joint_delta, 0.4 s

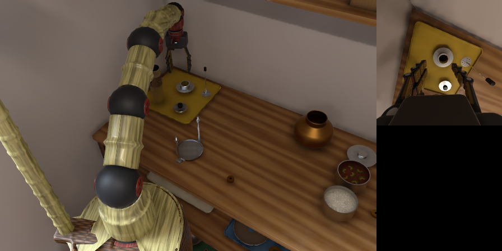R joints 0 54 10 46 0 70 1, 837 5 130, -1 -1 -100, 0 -100 1, 72. Torso joints 248. Base. Camera -483 -343 1141, 68 17 -72, 18 -98 -7

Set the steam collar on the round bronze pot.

R496543504475501472503500 B500500500
